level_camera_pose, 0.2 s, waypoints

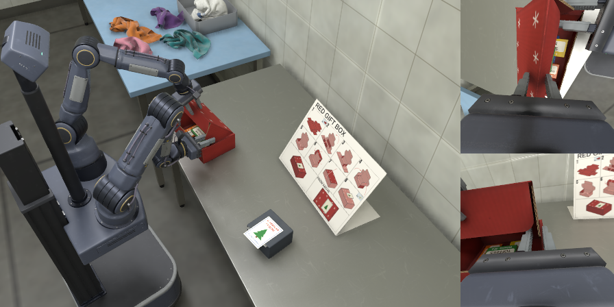R -123 1238 1267, 82 13 55, 55 3 -83, 20. L -183 1169 1370, 23 96 16, -78 28 -56, 33. Base. Camera 2127, -2 72 69, 100 3 0
R469810567582513555555503417020 L454792593523596516422528444033 B500500500

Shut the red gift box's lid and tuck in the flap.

R462808560582514555555504417020 L454793593522596516422527444031 B499500500
